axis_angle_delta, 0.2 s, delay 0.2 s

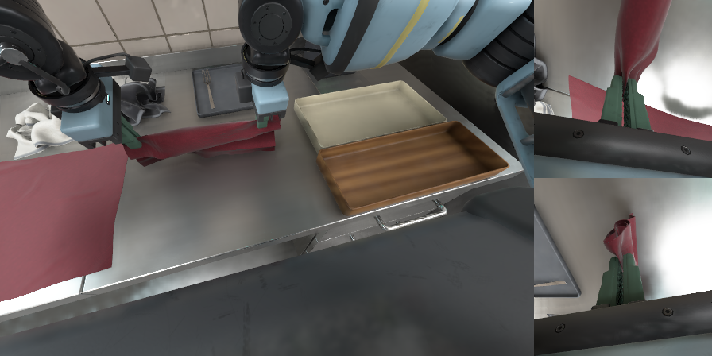R 509 -85 111, 24 1 -97, -97 -2 -24, 4. L 515 171 110, 24 0 -97, -97 -1 -24, 5. Base. Head -14 57. Camera 191 -17 389, 52 -13 -84, -25 -97 0

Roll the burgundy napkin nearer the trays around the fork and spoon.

right position: 2.1 0.0 -1.8; rotation: -0.03 -1.00 0.02 2.9; gripper: 0.0
left position: 2.1 0.1 -1.8; rotation: 0.08 -1.00 -0.01 3.2; gripper: 0.4
base: 0.0 0.0 0.0
